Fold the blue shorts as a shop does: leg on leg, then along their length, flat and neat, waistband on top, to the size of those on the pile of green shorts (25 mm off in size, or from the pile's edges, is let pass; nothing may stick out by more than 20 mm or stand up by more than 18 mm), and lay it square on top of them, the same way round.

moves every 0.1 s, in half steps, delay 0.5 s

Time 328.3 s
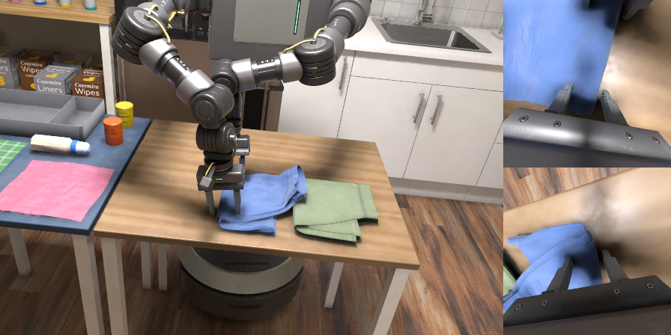C532 R502679482516599499401516506054e446578510 L505678516512597477401513507053e552591530

R504500499500500500496 L506500499500500498496
R506500499
R506500499500500498496 L506502499500500498496
R506502499 L506502499
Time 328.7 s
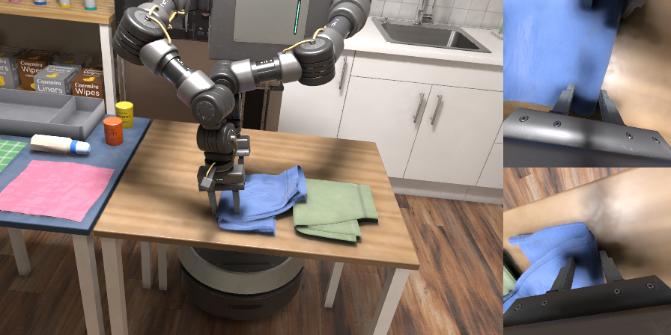C532 R503679482516599499402516506041e446579510 L505679516513596477401514507041e552591530

R504502499500502500495 L506500499500500498495
R506500499500500500500 L506500499
R506500499 Le500492498
R504502499500500498500 L504502499
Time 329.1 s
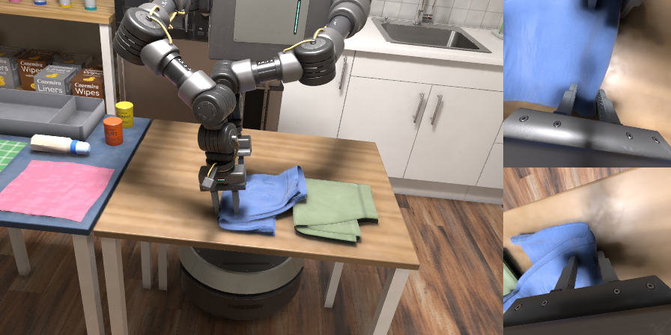C532 R504679482517599499402517506033e447579510 L506678516514596476401516507033e552591530

hold
hold
R502500500
R502500500500500500496 L502500500500498500496
